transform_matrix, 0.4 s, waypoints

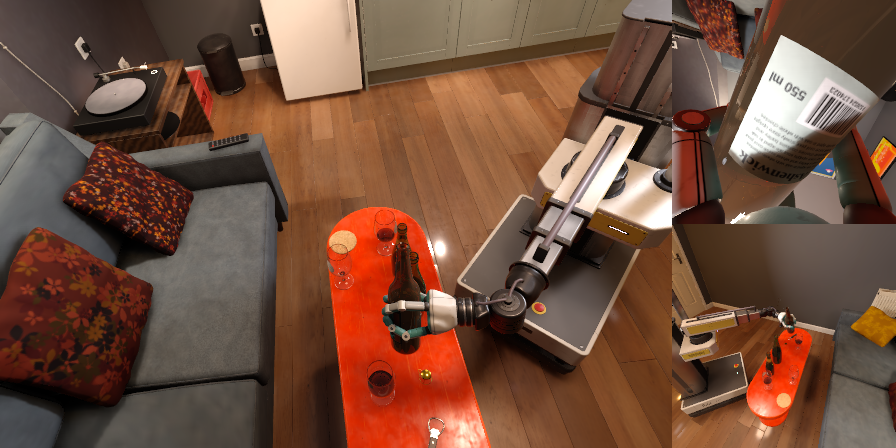R 766 -196 341, 56 -82 -12, 80 49 35, 29, tips 0 -43 143, 10 7 140, -10 7 139. Camera 1068 56 1150, -41 -48 -77, -65 75 -13
matrix: 0.226 0.798 0.559 0.766 0.294 0.491 -0.820 -0.196 -0.929 0.349 -0.124 0.341; gripper: 0.029; thumb: 0.000 -0.043 0.143; index: 0.010 0.007 0.140; middle: -0.010 0.007 0.139

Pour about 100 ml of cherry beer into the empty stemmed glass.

matrix: 0.410 0.812 0.415 0.775 0.483 0.192 -0.854 -0.270 -0.773 0.551 -0.314 0.295; gripper: 0.013; thumb: 0.000 -0.009 0.131; index: 0.010 -0.010 0.135; middle: -0.010 -0.011 0.135
